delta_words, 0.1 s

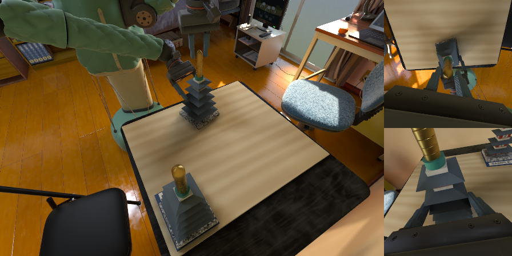R -8 451 571, 57 53 -63, -74 0 -67, 92. L 13 278 548, 0 100 0, -98 0 -20, 33. Camera 1319, -3 77 64, 100 4 0

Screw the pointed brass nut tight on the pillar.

R right 0 tipaway 0 close 4 L right 0 ccw 28
